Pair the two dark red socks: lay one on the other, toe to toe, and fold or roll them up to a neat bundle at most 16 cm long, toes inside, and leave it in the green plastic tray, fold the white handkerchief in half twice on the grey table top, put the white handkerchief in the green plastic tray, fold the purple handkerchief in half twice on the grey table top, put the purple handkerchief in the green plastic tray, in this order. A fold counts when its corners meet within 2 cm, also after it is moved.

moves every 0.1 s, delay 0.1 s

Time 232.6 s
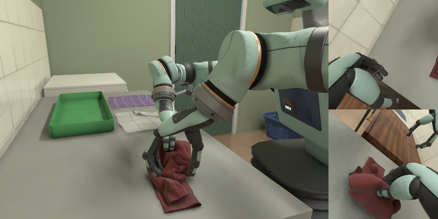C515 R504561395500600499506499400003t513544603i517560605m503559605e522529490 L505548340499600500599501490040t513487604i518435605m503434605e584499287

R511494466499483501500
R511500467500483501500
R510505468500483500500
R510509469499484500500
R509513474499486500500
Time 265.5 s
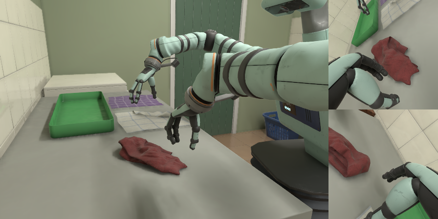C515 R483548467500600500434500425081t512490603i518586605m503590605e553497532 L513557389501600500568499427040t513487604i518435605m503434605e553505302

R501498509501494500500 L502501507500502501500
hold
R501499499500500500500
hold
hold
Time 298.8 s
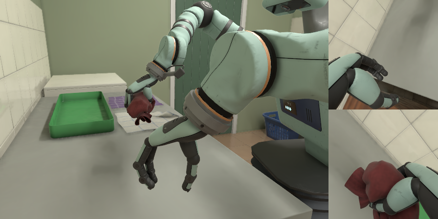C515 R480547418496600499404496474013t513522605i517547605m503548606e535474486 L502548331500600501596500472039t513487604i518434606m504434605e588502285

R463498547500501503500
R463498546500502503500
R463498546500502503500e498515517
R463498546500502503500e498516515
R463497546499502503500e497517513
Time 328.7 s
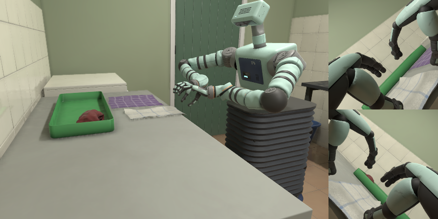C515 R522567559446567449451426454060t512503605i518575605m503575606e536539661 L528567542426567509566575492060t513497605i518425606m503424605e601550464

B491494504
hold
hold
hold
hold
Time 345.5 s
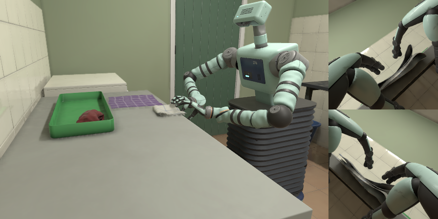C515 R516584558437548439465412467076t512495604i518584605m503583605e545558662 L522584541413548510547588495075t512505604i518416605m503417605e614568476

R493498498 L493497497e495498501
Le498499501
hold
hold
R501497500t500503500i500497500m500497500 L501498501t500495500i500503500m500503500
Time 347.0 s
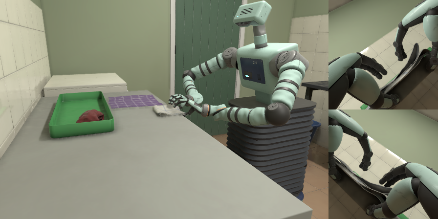C515 R513582557437549440465413466046t513511605i518569606m503569605e544556661 L518582540413548510548587495043t513487604i518432605m503431605e611566475

Rt500505500i500495500m500495500 Lt500497500i500505500m500505500
R502499500t500504500i500494500m500495500 L502498501t500497500i500505500m500505500
Rt500504500i500494500m500495500 L502499501t500497500i500505500m500505500
R502499501t500504500i500494500m500495500 L502499500t500497500i500505500m500505500
R502498501t500504500i500494500m500495500 L502499500t500497500i500505500m500505500
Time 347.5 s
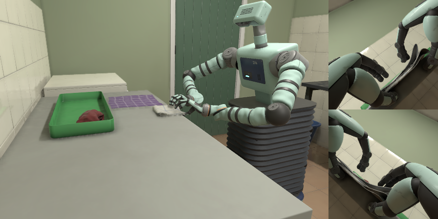C515 R513582557437549440465413466032t513516604i518560606m503561605e544556662 L519582540413548510548588495030t513482604i518440605m503438605e612566475

R502498500t500504500i500494500m500495500 L502498501t500497500i500505500m500505500
R502499500t500504500i500494500m500495500 L502498501t500496500i500505500m500505500
R502499501t500505500i500494500m500495500 Lt500496500i500505500m500505500
Rt500505500i500494500m500495500 L502499500t500496500i500505500m500505500
Rt500505500i500493500m500495500 Lt500496500i500505500m500505500
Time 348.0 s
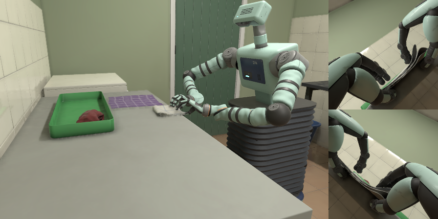C515 R514582557437549440465413466018t513522605i518551606m503554605e544557662 L519582540413548510548588495018t513477604i518448605m503446605e612566475

Rt500505500i500493500m500495500 Lt500496500i500506500m500505500
Rt500505500i500493499m500495500 Lt500496500i500506500m500505500
R501497500t500505500i500493498m500495500 L501497501t500496500i500506500m500505500
R501490500502500498500t500506500i500494498m500495500e495490499 L500490501500500497500t499495500i500506499m500505500e495492497
R500481500504500496500t499507499m500494499e492482501 L500481500499500494500t499495500i500507498m500505500e492485493
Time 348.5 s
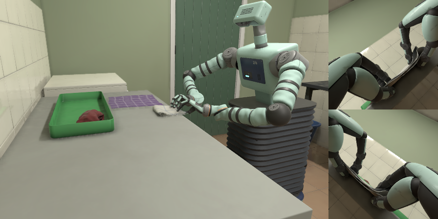C515 R514582557437549440465413466005t513527605i518544606m503546606e544557662 L520582540413548510548588495005t513472605i518455606m503453605e612566475

R500474499505500494500t499508499m500494499e491477502 L500473499499500492500t500494500m500505500e491480491
R500469499506500493500t500504499m500494500e490473502 L499468500499500491500t500493499m500506499e488476492
R498465499507500493500t500509498m500498499e489468501 L498465500499500491500t500492498m500503499e486471492
R495462498507500494500t501516495i498491497m501496497e489465499 L495462499499500491500t501485495i499509496m500505497e485468493
R492457497507500494500t501522492i498487495m501494496e490459497 L492457498499500490500t501479492i498513494m501507496e483462494
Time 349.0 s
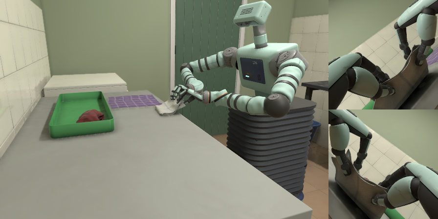C515 R513568557443561445456421458001t513529606i519543606m503541607e539543663 L519568540421561509560579494001t513471606i518458606m503458606e607555471

R489453496507500493500e491454496 L489454496499500490500t502479492i498514494e482456496
R485454494507500492500e493453493 L484454494499500490500e483454498
R479458491507500493500t500522491i496487494m500492496e495456490 L478457492499500490500e485455501
R468466487505500494500e496465485 L469466487499500492500t502479492e487462505
R459475484504500495500t501522492 L460476483499500494500e486471509
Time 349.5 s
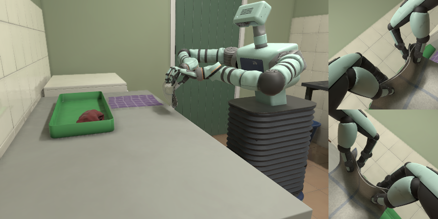C515 R505546554452575454447433448000t514530606i520543606m503542606e535519660 L511545537434575507574567492000t512471605i515458605m504458606e598531469

R453484481503500497500 L453485480500500495500e484480513
R450491481503501498500 L451491479500500496500e482485517
R449494480503501498500 L450494479499500497500e480487521
R451494481502500498500 L451494479499499497500e478487525
R455495482502500498500 L455495480500499497500e477487528
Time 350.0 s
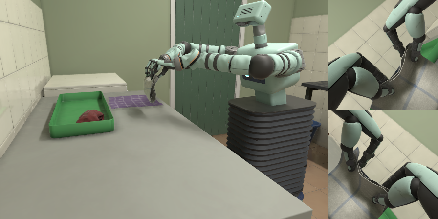C515 R480538543457581459442441444000t512530605i514544606m502541605e533508646 L485538527441581507580559491000t512471605i515458605m504458606e589519476

R459496484502501498500 L460496483500500498500e478488531
R469496488 L470496487499500499500
R480495493 L481496491
R491498498 L492498495
R498500501
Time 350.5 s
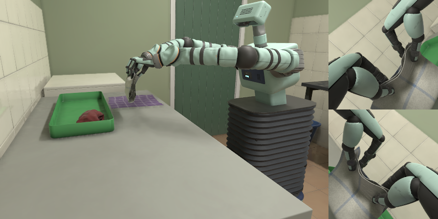C515 R460535535460583461440444442000t512530605i514544606m502541605e535503626 L466535519445583507582556491000t512471605i515458605m504458606e580512490

hold
L502501500
hold
hold
B502499500
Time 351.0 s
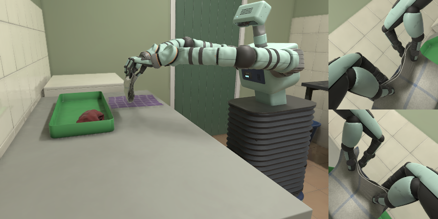C515 R459535535460583461440444443000t512530605i514544606m502541605e535503625 L465535518444583507582556491000t512471605i515458605m504458606e579512491

B508497500
B517495500
B526492500
B535488500
B542486500
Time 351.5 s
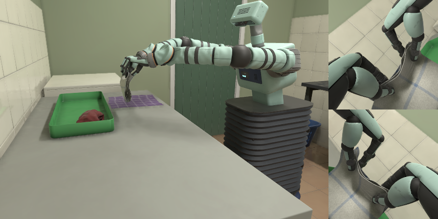C515 R453534534459583461441444443000t512530605i514544606m502541605e528503624 L459535518444583506582556491000t512471605i515458605m504458606e572512491

B548484500
B551483500
B553483501
B554483501
B553483500
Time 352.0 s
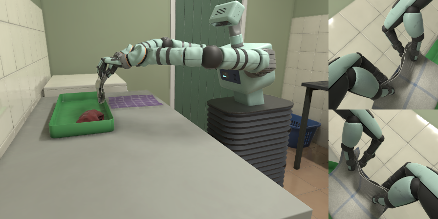C515 R424535534460583461440444443000t512530605i514544606m502541605e500503624 L430535518444583506582556491000t512471605i515458605m504458606e545512491

B550483500
B545485500
B538487500
B530490500
B522493500
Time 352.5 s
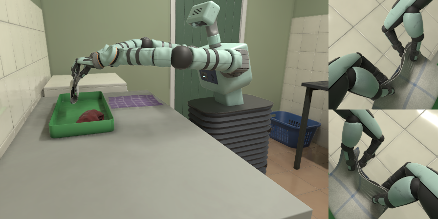C515 R396536534460583461440444443000t512530605i514544606m502541605e472503624 L402536517445583506582556491000t512471605i515458605m504458606e517512490

B512496500
R506499501501500500500
hold
R506499502
hold
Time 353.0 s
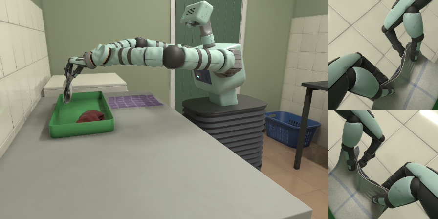C515 R390535534460583461441444442000t512530605i514544606m502541605e466502624 L396535517444583506582556491000t512471605i515458605m504458606e511512490

R500503502
hold
hold
R503498502
hold
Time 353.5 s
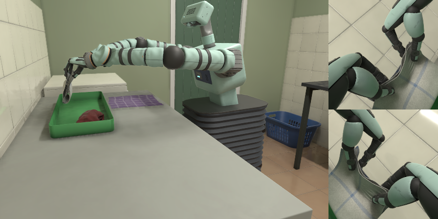C515 R390536534460583461440444442000t512530605i514544606m502541605e466503623 L396536517444583506582556491000t512471605i515458605m504458606e511512490

hold
R503499501 L502499501500500500500
Re499507499
Re497514501
Re496520502
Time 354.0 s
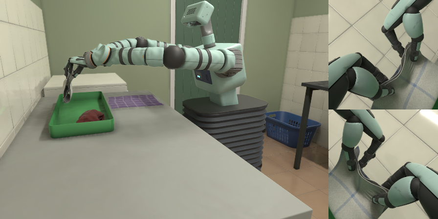C515 R390535533460583461440444442000t512530605i514544606m502541605e466503623 L396535517444583507582556491000t512471605i515458605m504458606e511512490

Re496522501
Re497523500
Re498523499
hold
hold
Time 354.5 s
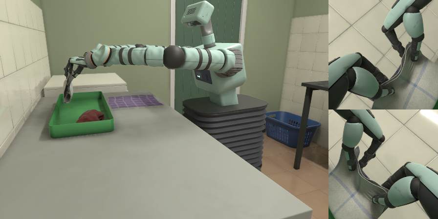C515 R391535534460583462440445442000t512530605i514544606m502541605e464513625 L396535517444583507582556491000t512471605i515458605m504458606e511512490

hold
hold
R499506500 L500507500
R495516500499500501500 L497516499
R492526499 L492526497500500501500
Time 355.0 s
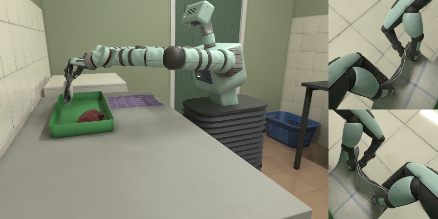C515 R390538533460583461440444442000t512530605i514544606m502541605e464515625 L395538517444583507582556491000t512471605i515458605m504458606e510513491

R489533498 L490534496
R490538498 L491538496
R494538500499501501500 L495538497499499500500
R507534504500501500500 L508534502499499499500
R521528509502500498500 L522529507499500498500
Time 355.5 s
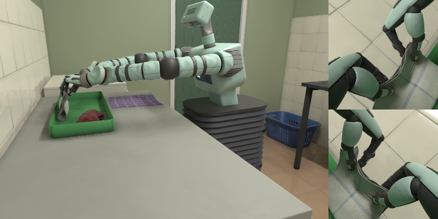C515 R384558532460582460441443443000t513531605i514544606m502541605e466526617 L390557515444583506582556491000t512471605i515458605m504458606e506524499

R528523511503500498500 L529525510499500497500
R530522511503500498500 L531522510500500496500e514520479
R530521511502500497500 L530521509500500496500e513517482
R529519510502500497500 L529520509499500496500e513516486
R526515510503500497500 L527515508499500496500e511512488
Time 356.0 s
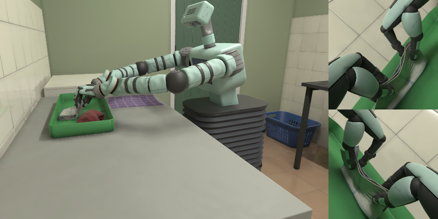C515 R398571537463586464438449441000t513531605i514544606m502541605e465538630 L404571520449586506585551491000t512471605i515458605m504458606e514536487

R524510509503500497500 L525511508499500496500e509508490
R522507509503500498500 L523508507500500496500e507505492
R518505507502500498500 L519505505500500497500e506502494
R511502505 L511502502
L505500501
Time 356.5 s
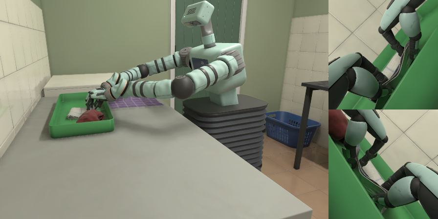C515 R409577540467589468436454439000t513530606i514544606m502541605e466544638 L415577524454589505588546491000t512471605i515458605m504458606e519540481

hold
L501499499
hold
Rt501519493i502487495m501497498 Lt502482493i502512495m500504497
Rt500506497i503498499m501507500 Lt501494497i503500499m499494499
Rt499491499i504513500m500516500 Lt501508499i502484501m499484500
Rt499485499i503518500m501519500 Lt500514499i502483500m500480501
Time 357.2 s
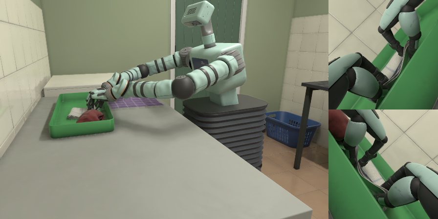C515 R410577541467589468436454439000t514530605i514544606m503543606e466544639 L416577524454589505588546491001t513471605i516458605m504458605e520540481

Rt499483500i502517500m501513500 Lt499516500i501480499m500485500
R502498500t500490500i501511500m501509500 Lt500509500i501489499m500492499
Rt500497500m500504500 Li500495500
Rt500499500i500501500 Lt500502500
Lt500502500
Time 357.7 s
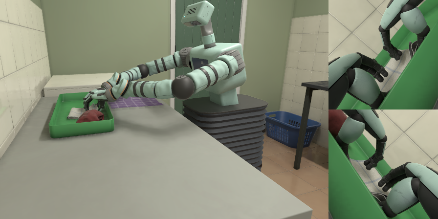C515 R410577541467589468436454438035t513516605i518563606m504563606e466544639 L416577524454589505588546490034t513484604i518437605m503437605e520540481

Rt500499500
R504497501502500498500 L504497502500500498500
R510493503504500496500 L510493504499500494500
R513483504506500494500 L513484505499500491500
R512472504506500493500 L512472505499500491500t500499500
R510464503506500493500e494467496 L510464504499500491500t500499500
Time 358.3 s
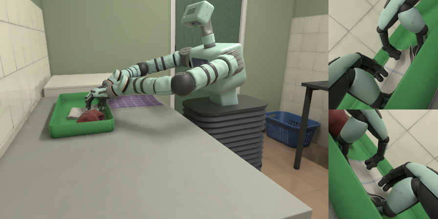C515 R413574542472592473434461436035t512515605i518563606m504563606e465539639 L419574525462592504592539490035t513485604i518437605m503437605e519535480

R508459502507500494500e494464494 L508459503499500491500
R512458503507497494500t500498500i500503500m500503500 L508458501499502491500t500502500i500498500m500497500
R520462505506493494500 L509462500499506491500
R531471507505486495500 L511471498499511492500i500498500
R541486510505480496500 L514486496499516494500
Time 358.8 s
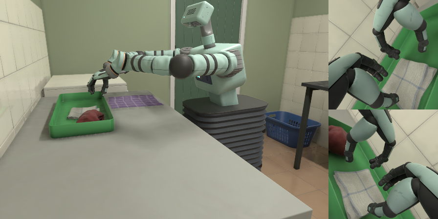C515 R420554544484597483433477429038t512514605i518565606m504565606e463522640 L424554526478597503596523486038t513486604i518436605m503435605e518518479

R547496511505476497500 L515495494499519495500
R550499511504474497500 L515499493499521496500
R550500511504474497500 L515500492498521496500
R551500511504474498500 L516500493498521496500
R552500511504474499500 L516499493498521496500
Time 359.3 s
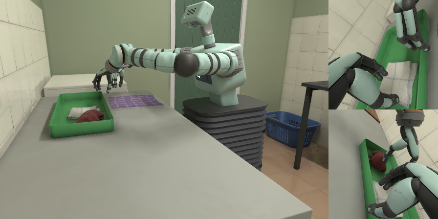C515 R445551550495599488469487406040t512514605i518566606m504566606e464519650 L431551522488599506587513452039t513486604i518435605m503434605e521518475

R551501511505474499500 L516499493497521497500
R551500511505474499500 L515500493497521497500
R551500511505474499500 L515499493497520497500
R547500510504476499500 L514499495496519497500
R541500509503479500500 L513499496496516497500
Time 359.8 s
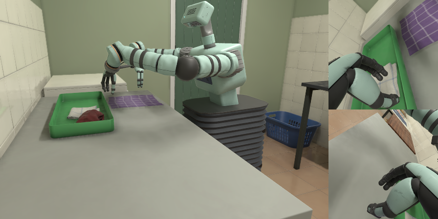C515 R473551556500600495517496402040t512514605i518566606m504566606e464519653 L440551518496600504562505422039t513486604i518435605m503434605e522521474

R532500507503484500500 L510499496498512498500
R523500504502489500500 L507499497499509499500
R514500502501493500500 L505499498499506500500
R506499501 L503499500499502500500
hold
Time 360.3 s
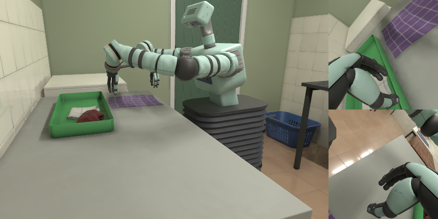C515 R488552559499600500543500410040t512514605i518566606m504566606e464519650 L444552516499600500543501410039t513487604i518435605m503434605e521521475

hold
hold
hold
L496500505500497500500t500497500i500503500m500502500
L490503511500493500500t500495500i500505500m500504500
